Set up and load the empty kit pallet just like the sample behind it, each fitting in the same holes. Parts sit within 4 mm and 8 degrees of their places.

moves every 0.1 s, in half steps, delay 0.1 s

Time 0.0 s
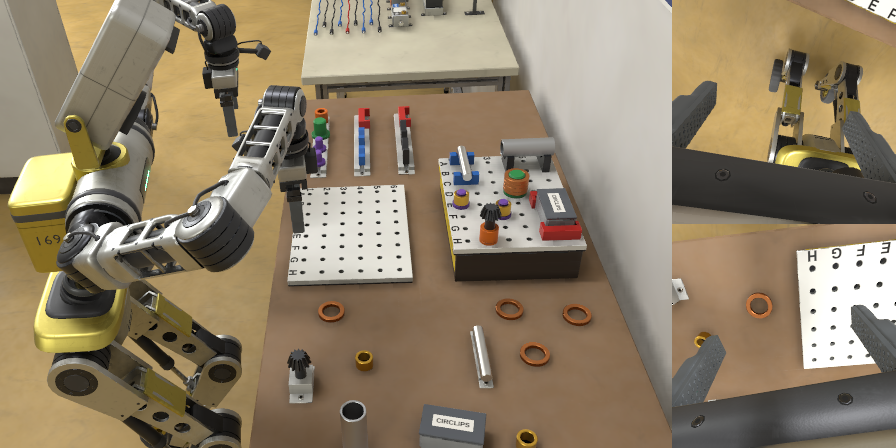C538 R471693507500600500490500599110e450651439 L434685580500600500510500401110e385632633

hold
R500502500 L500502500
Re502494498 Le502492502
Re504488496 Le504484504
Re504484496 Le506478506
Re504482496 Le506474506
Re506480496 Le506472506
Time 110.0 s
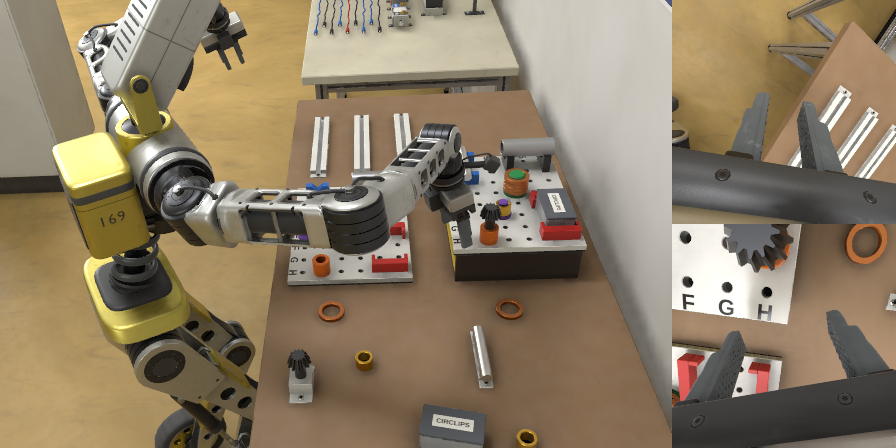C538 R546714512519598507532500405071e499653447 L425692668515594531592475531026e349667644

R585550413500480498500e499530488
R576568422500482500500e506532502
R555570441498488498500
R530560470498492498500
R512538491
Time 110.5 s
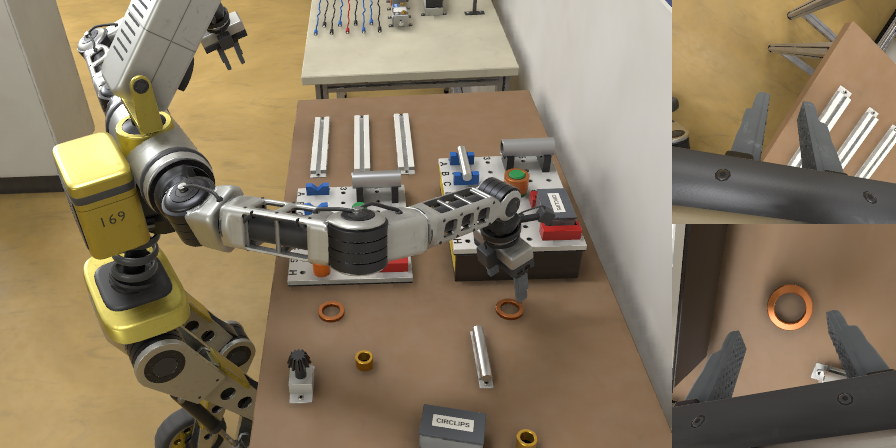C538 R568731489518598509547500412071e499661444 L425692668515594531592475531026e349667644

R504516500
hold
hold
R500514502
R500528502
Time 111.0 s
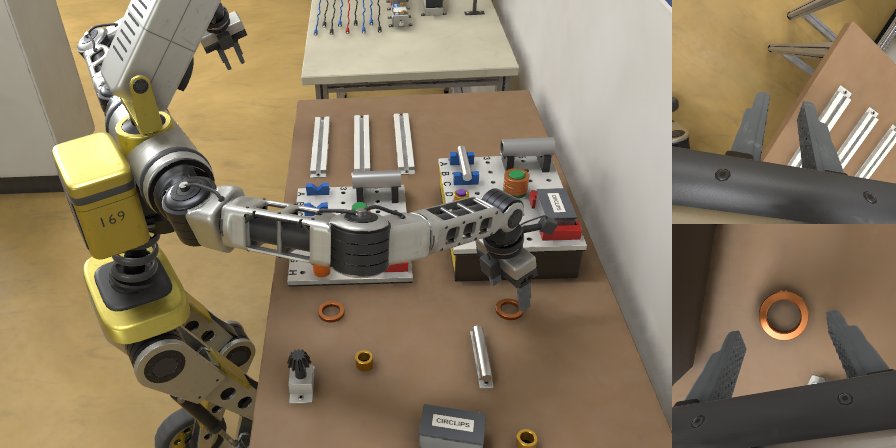C538 R569734489518598509548500412071e500663445 L425692668515594531592475531026e350667644

R504540504
R506544504
R506536506
R504522502502500500460
R502508502502500500460
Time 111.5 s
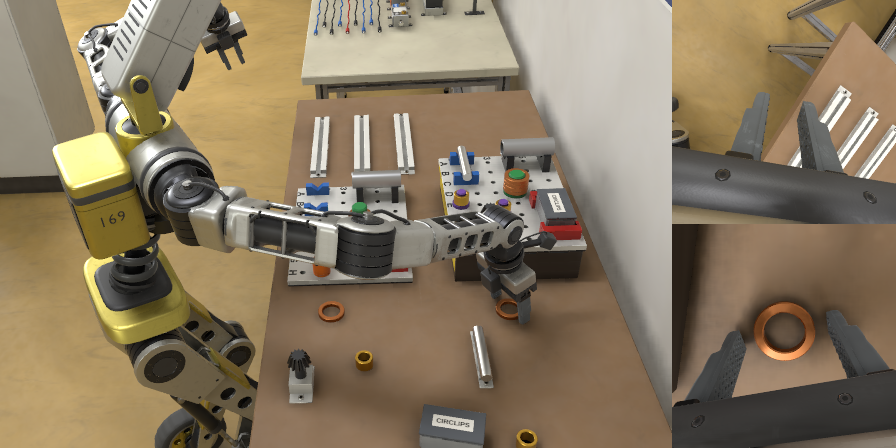C538 R570744490518598510548500412071e501667448 L425692668515594531592475531026e350667644

R500502500500500500460
R500500500500500500490
R500498500500500500490
R500484500500500500490
R500464502
R494436506500502500500
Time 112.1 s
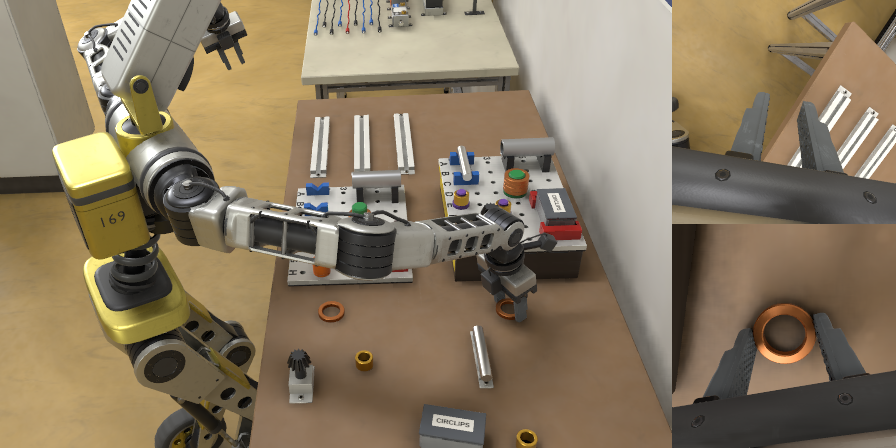C538 R570744490518598510548500412051e501667448 L425692668515594531592475531026e350667644

R485414515500504500500
R466408536500508500500e489458487
R445420557500512500500e489458491
R426442574500516500500e496464502
R414462585500518502500
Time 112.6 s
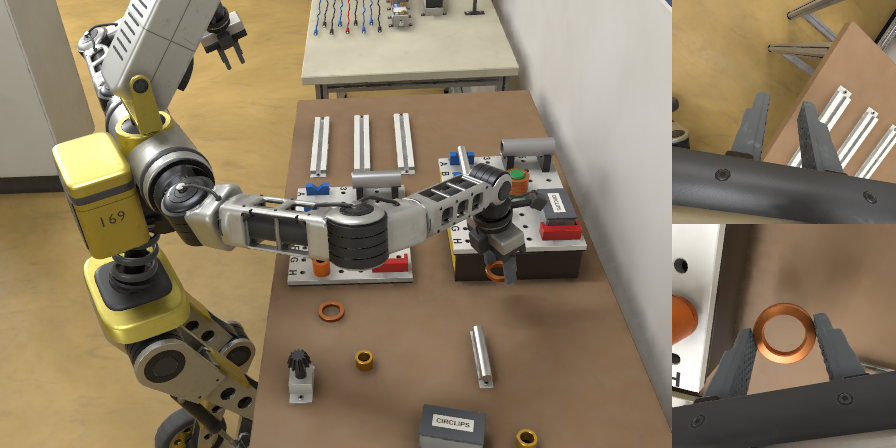C538 R563723497519598509543500410051e499658445 L425692668515594531592475531026e349667644

R411476589500520502500
R409486593500520500500
R409498593500520500500
R409504593500520502500e517476561
R409510593500520502500e518476573
